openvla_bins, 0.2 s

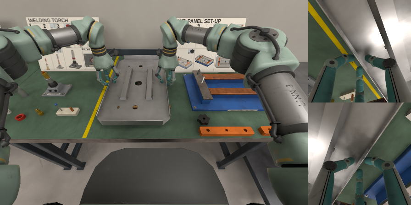R 66 -116 625, 0 66 75, 100 0 0, 30, tips 0 -23 147, 20 11 147, -20 11 147. L -237 -116 624, -1 66 75, 100 0 0, 30, tips 0 23 147, 20 -12 147, -20 -11 147. Base. Head 0 48. Camera 1295, 0 -66 -75

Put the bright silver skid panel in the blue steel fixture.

128 128 128 128 128 128 35 128 132 128 124 126 128 132 126 128 128 128 128 128 128 128 36 128 124 128 124 131 128 132 130 128 128 128 128 128 128
